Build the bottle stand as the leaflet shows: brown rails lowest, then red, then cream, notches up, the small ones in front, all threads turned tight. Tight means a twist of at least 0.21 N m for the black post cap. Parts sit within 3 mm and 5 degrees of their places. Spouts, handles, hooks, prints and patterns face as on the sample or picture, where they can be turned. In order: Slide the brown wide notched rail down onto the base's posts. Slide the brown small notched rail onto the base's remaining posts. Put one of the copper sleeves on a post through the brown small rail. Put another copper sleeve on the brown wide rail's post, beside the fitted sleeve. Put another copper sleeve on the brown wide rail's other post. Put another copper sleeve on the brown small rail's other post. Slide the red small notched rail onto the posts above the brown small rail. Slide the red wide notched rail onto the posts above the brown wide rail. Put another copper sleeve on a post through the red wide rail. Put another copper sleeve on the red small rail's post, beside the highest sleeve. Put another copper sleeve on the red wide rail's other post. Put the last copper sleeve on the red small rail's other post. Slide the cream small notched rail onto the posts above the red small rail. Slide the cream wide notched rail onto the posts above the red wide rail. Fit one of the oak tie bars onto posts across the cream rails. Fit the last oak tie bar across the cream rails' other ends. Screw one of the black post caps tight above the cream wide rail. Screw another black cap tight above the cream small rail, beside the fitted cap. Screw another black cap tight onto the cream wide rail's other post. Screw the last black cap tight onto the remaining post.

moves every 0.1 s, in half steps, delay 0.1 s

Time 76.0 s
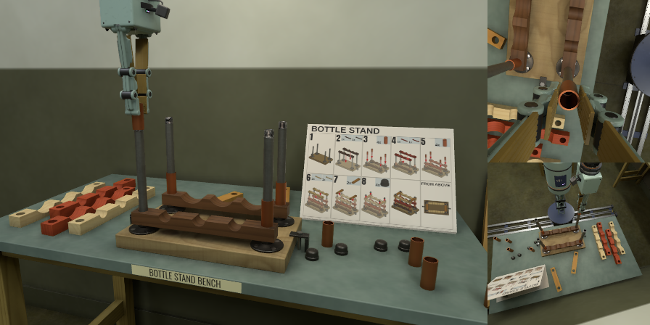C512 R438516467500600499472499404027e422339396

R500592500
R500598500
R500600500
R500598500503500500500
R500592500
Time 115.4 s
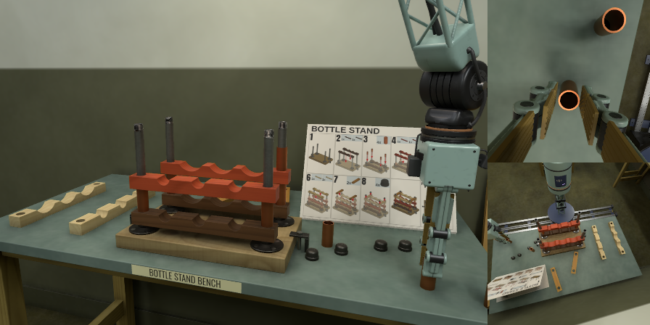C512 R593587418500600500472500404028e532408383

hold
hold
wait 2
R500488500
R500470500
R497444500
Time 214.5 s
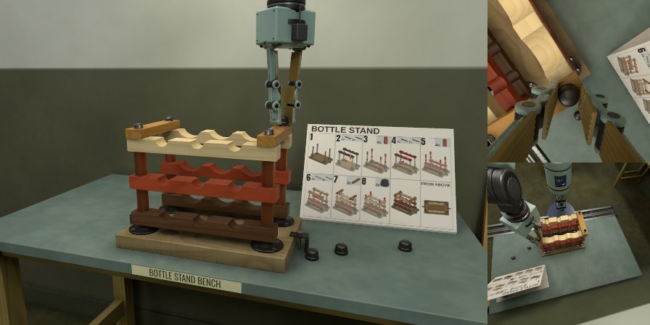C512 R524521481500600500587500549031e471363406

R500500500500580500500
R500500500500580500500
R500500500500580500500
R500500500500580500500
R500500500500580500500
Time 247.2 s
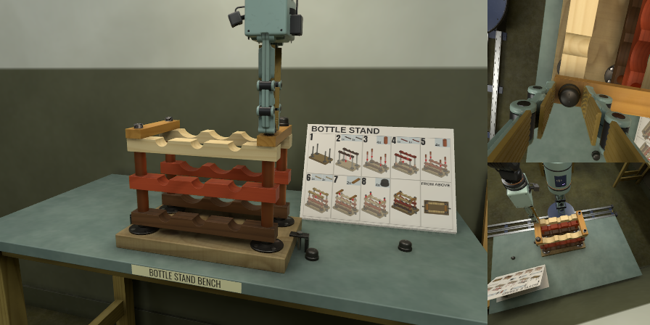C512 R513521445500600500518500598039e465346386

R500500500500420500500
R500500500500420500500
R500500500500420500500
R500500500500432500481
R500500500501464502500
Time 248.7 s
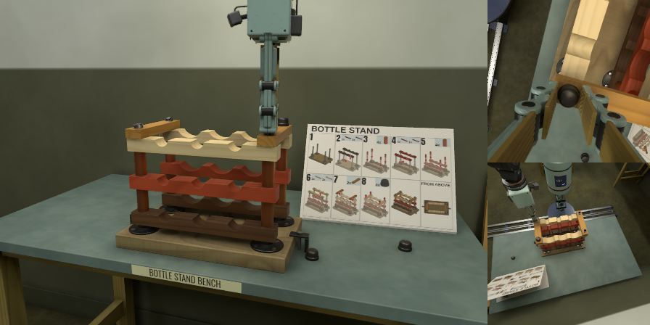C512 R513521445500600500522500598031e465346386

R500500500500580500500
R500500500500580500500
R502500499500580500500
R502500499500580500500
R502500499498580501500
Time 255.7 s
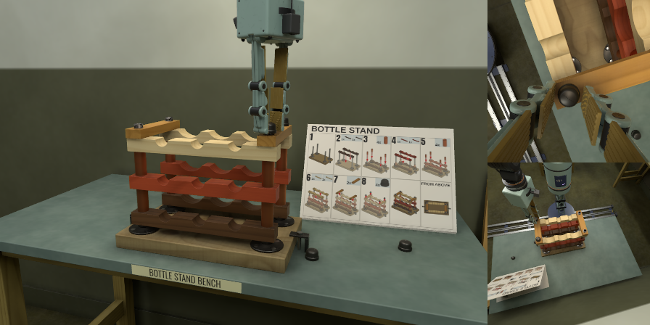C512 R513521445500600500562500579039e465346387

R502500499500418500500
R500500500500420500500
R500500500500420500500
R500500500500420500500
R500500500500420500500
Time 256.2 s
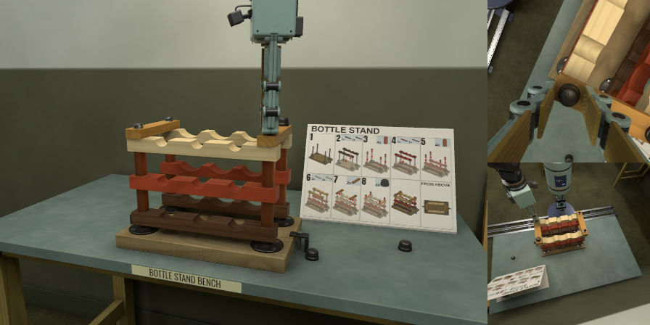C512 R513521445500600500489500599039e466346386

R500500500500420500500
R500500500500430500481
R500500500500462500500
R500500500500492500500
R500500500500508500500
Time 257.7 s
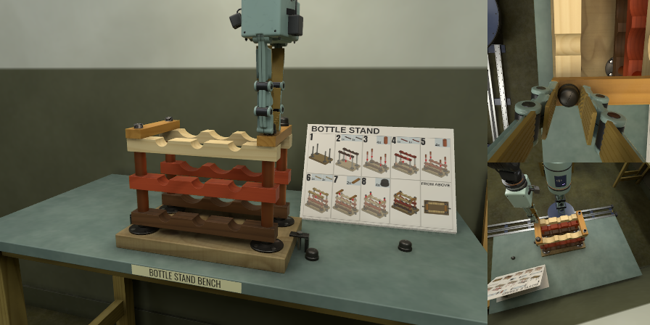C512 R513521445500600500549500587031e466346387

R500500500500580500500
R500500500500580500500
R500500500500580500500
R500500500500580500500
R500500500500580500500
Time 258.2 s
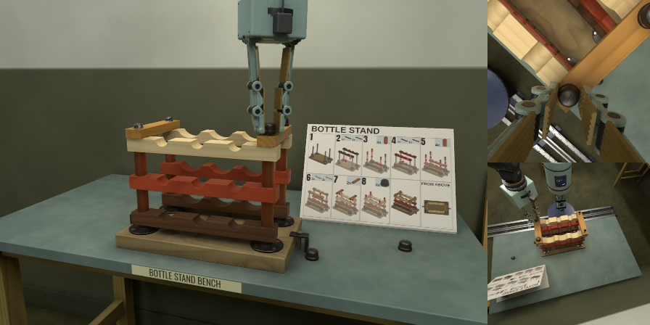C512 R513521445500600500596500528031e466346386

R500500500500580500500
R500500500500580500500
R500500500500578500500
R500500500500578500500
R500500500500580500500
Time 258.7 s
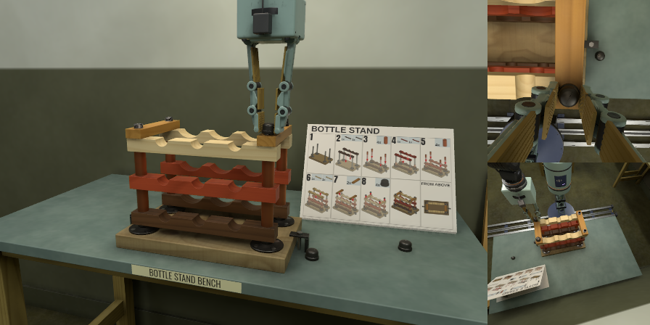C512 R513521445500600500589500454031e466346386

R500500500500580500500
R500500500500580500500
R500500500498580501500
R500500500498580501500
R500500500500580500500
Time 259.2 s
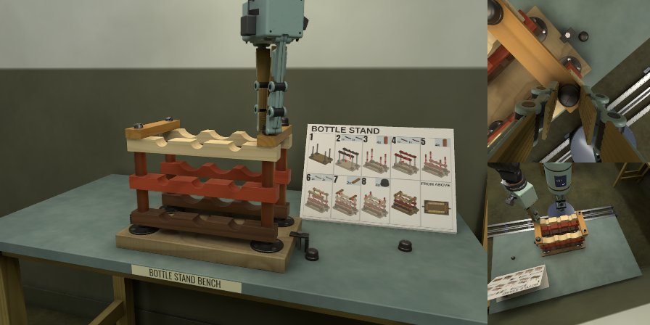C512 R513521445499600500525500403031e466346387

R499500498500580497500
R500500500499580498500
R500500500500580503500
R500500500501580504500
R500500500500580500500
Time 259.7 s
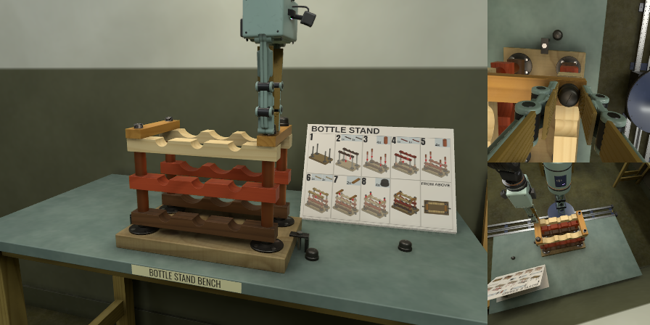C512 R513521445499600500458500409031e466346387

R500500500497580497500
R500500500499580498500
R500500500503580500500
R500500500503580500500
R500500500500580500500
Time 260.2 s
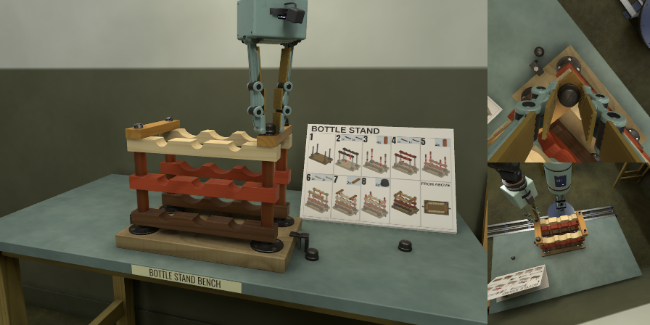C512 R513521445500600501407500464031e466346386

R500500500497580500500
R500500500500580500500
R500500500502580499500
R500500500502564499500
R500500500500532500500
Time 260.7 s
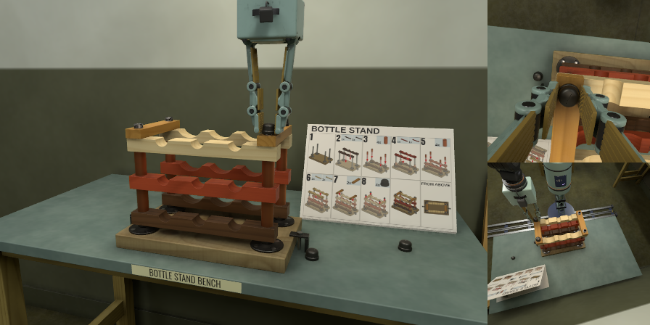C512 R513521445500600500407500538031e466346387

hold
hold
R500500500500500500510
R500500500500500500508
hold
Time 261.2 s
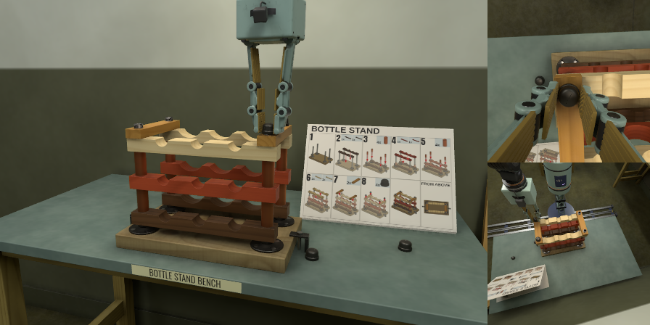C512 R513521445500600500411500545034e466346387

hold
R500500500500496500500
R500500500500470500500
R500500500500438500500
R500500500500422500500
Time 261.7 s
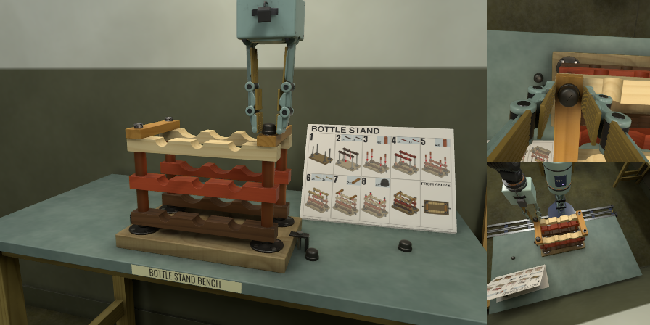C512 R513521445500600500405500530039e466346387

R500500500500418500500
R500500500500418500500
R500500500500420500500
R500500500500420500500
R500500500500418500500
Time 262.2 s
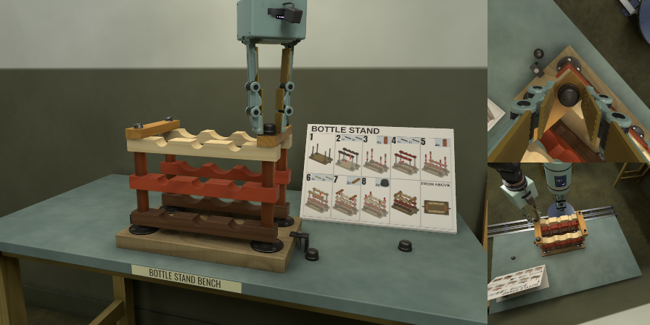C512 R513521445500600500411500455039e466346387

R500500500500418500500
R500500500500420500500
R500500500500420500500
R500500500500420500500
R500500500500420500500
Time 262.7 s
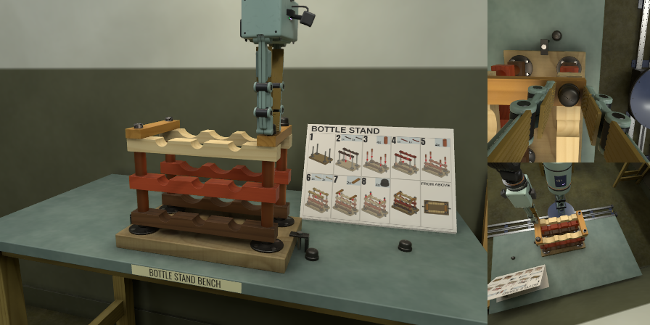C512 R513521445500600500468500405039e466346387

R500500500500420500500
R500500500500418500500
R500500500500420500500
R500500500500420500500
R500500500500420500500
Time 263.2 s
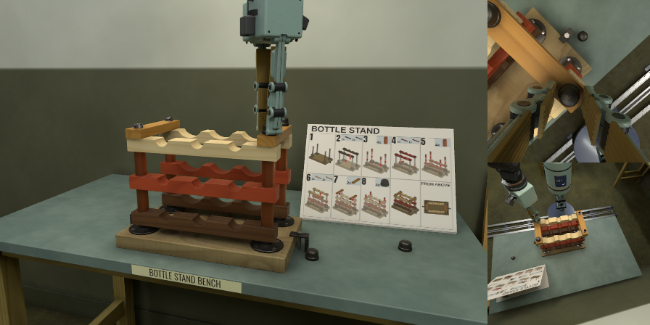C512 R513521445500600500543500410039e466346386

R500500500500420500500
R500500500499418498500
R502500499499418498500
R499500498500420500500
R500500500500420500500
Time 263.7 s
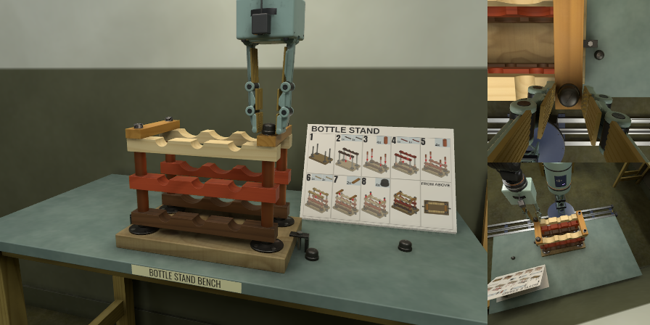C512 R513521445500600500596500473039e466346387

R500500500500420500500
R500500500500420500500
R500500500500420500500
R500500500500420500500
R500502500500418500500
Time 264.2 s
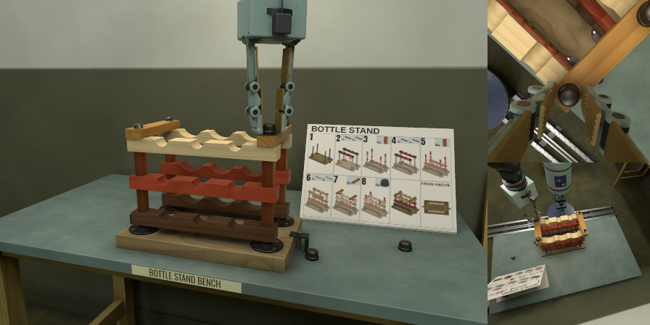C512 R513521445500600500588500548039e466346386

R500500500500418500500
R500500500500420500500
R500500500500420500500
R500500500500420500500
R500500500500420500500
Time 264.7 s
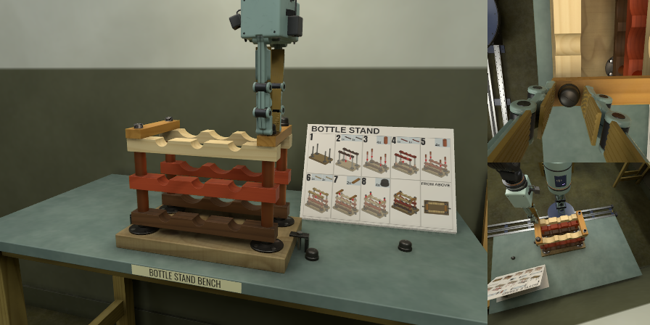C512 R513522445500600500536500593039e466346387

R500500500500420500500
R500500500500420500500
R500500500500420500500
R500500500500418500500
R500500500500426500481
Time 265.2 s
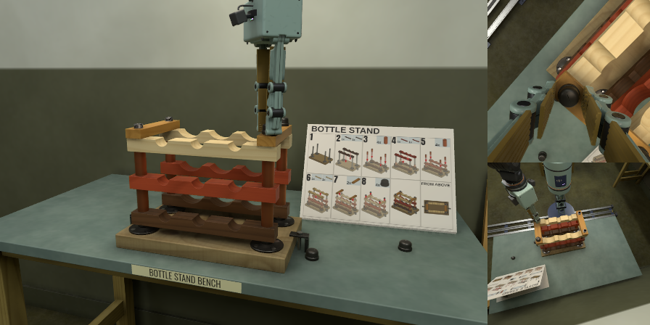C512 R513522445500600500461500592039e466346387

R500500500500458500500
R500500500500490500500
R500500500500508500500
R500500500500520500500
R500500500500546500500
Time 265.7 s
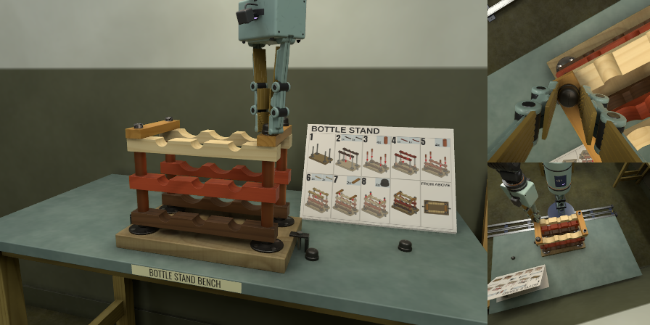C512 R513522445500600500441500581031e466346387

R500500500500570500500
R500500500500578500500
R500500500500580500500
R500500500500580500500
R500500500500580500500
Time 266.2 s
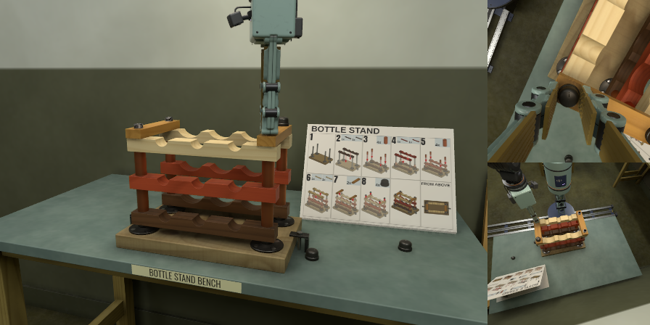C512 R513522445500600500504500600031e466346387

R500500500500580500500
R502500499500580500500
R502500499500580500500
R500500500500580500500
R500500500500580500500
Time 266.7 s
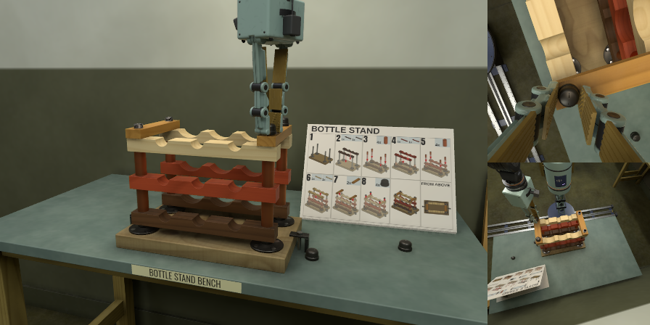C512 R513522445500600500577500563031e466346387

R500500500500580500500
R500500500500580500500
R500500500500580500500
R500500500500580500500
R500500500500580500500
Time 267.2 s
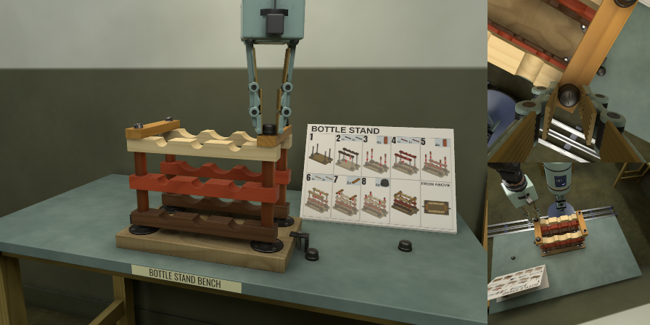C512 R513522445500600500600500500031e466346387

R500500500500580500500
R500500500500578500500
R499500498500580500500
R499500498500580500500
R500500500498580501500
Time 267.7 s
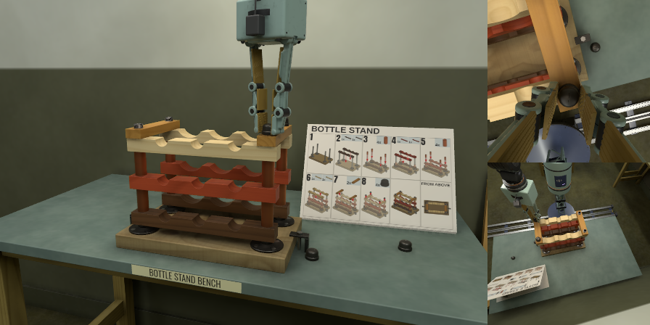C512 R513522445500600500572500430031e466346387

R500500500498580501500
R500498500500580500500
R499498498502580499500
R499498498500580500500
R500498500500580503500
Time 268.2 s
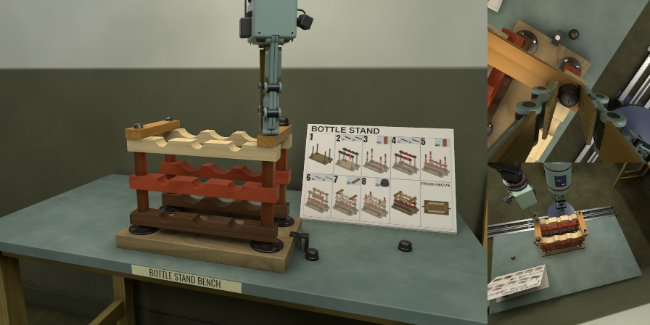C512 R513522445501600500504500400031e466346387

R500500500500580500500
R500498500500580500500
R500498500500578500500
R500498500500580500500
R500498500500580500500
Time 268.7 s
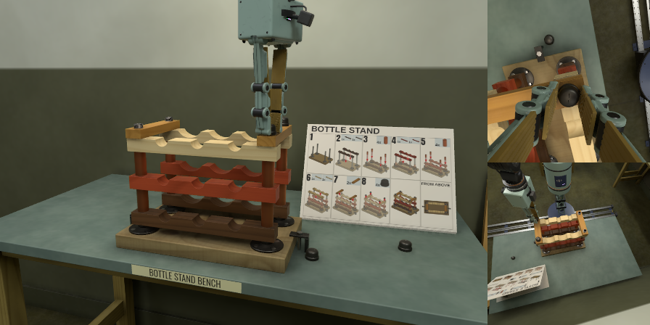C512 R513522445500600500434500425030e466346387

R500498500500574500500
R500498500501562502500
R500498500500550500500
R500498500500538500500
R500500500500526500500
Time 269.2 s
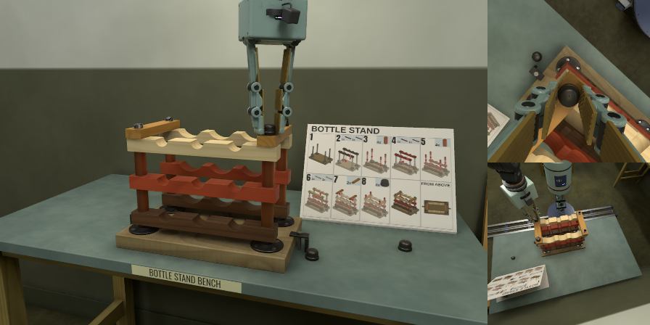C512 R513522445500600500403500474031e466346387

hold
R500500500500504500500
hold
hold
R500500500500512500500
R500500500500524500500
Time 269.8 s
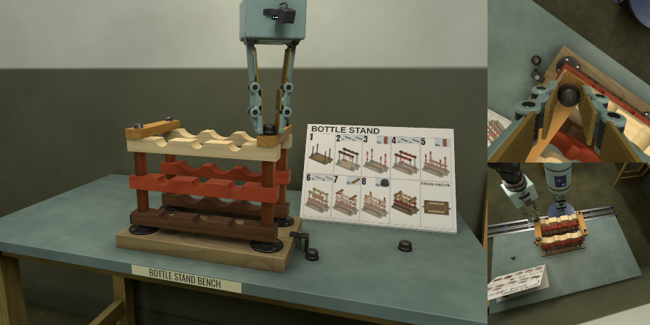C512 R513522445500600500401500483031e466346387

R500500500500518500500
hold
hold
R500500500500512500500
R500500500500524500500
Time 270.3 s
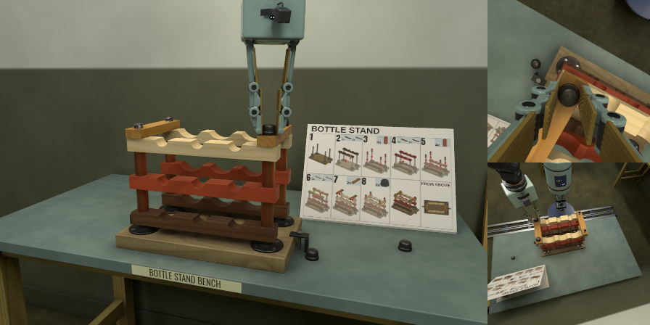C512 R513522445500600500400500493031e466346387

R500500500500518500500
hold
hold
R500500500500512500500
R500500500500522500500
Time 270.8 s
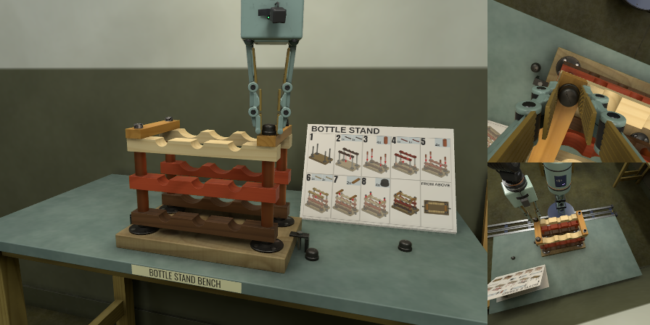C512 R513522445500600500400500506031e466346387

R500500500500518500500
hold
hold
R500500500500502500516
hold
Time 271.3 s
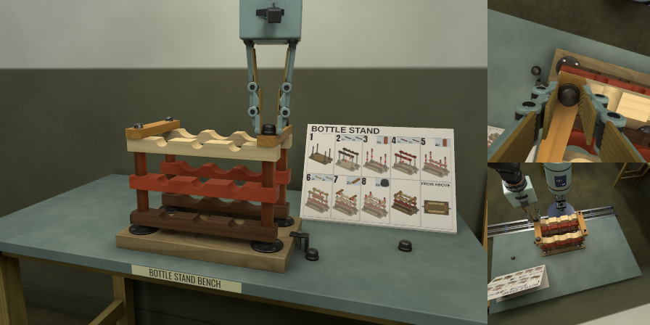C512 R513522445500600500401500515031e466346387

hold
hold
R500496500
R499484498
R500472500
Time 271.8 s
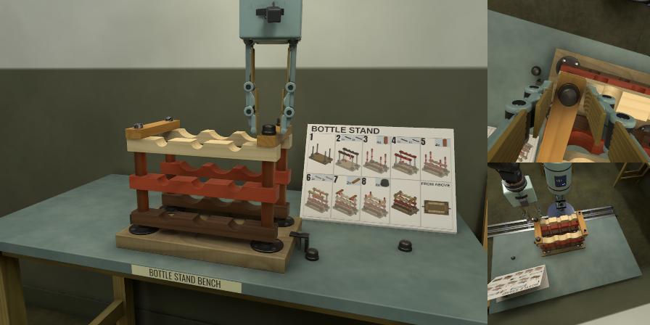C512 R513521445500600500401500516047e466346387

R506460501500496500500
R515456503500490500500
R529458504500482500500
R545466507500472500500
R554478512498466501500
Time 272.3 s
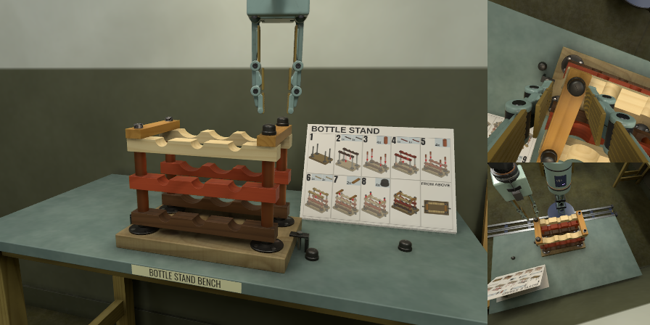C512 R518510446500600501400500505047e463342382

R559484511497464500500
R559496511499462498500
R557508510502462499500
R559524511502464499500
R560538510502464499500
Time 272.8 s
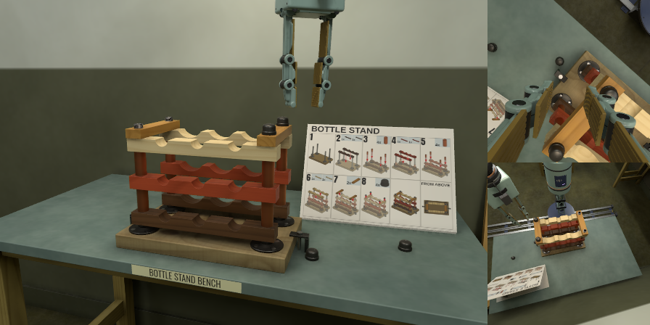C512 R534509448499600500405499470047e471347383

R557550510500464497500
R557558510502464496500
R559566511502464496500
R560574510502464499500
R559580511502462499500
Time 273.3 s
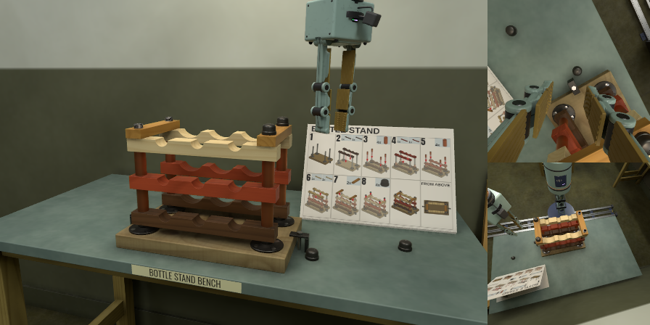C512 R550524451499600499421498439047e485360390

R557582510502462496500
R552576509503464495500
R547570510503464495500
R543562508502464496500
R542556507503464497500
